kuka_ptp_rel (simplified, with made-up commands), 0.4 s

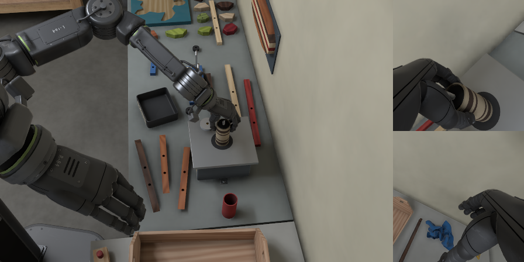R joints 163 19 -147 56 -38 81 -165, 522 -224 669, 0 0 -100, 100 0 0, 81, tips 13 -10 103, 18 89 104, 3 90 105, -11 90 102, -24 88 86. L joints 100 47 -117 82 66 -48 60, 649 298 178, 0 0 -100, -98 -18 0, 36, tips 12 -14 105, 17 -63 106, 3 -62 106, -11 -58 102, -23 -60 92. Torso joints 777. Base. Camera 678 -447 1147, -9 60 -80, 99 15 0

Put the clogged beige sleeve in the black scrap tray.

R: PTP_REL {A1 -0.12, A2 -0.03, A3 0.01, A4 -0.15, A5 0.01, A6 0.02, A7 -0.06}
L: PTP_REL {A1 -0.04, A2 -0.09, A3 0.01, A4 -0.14, A5 0.07, A6 0.02, A7 -0.07}
L: GRIP(17.7)
L: SET_thumb({thumb_x 3.0, thumb_y -37.5, thumb_z -12.6})
L: SET_index({index_x -0.2, index_y 20.8, index_z -6.4})
L: SET_middle({middle_x 0.4, middle_y 12.8, middle_z -4.0})
L: SET_ring({ring_x 0.0, ring_y 2.9, ring_z 0.0})
L: SET_little({little_x -0.1, little_y 2.8, little_z 0.0})
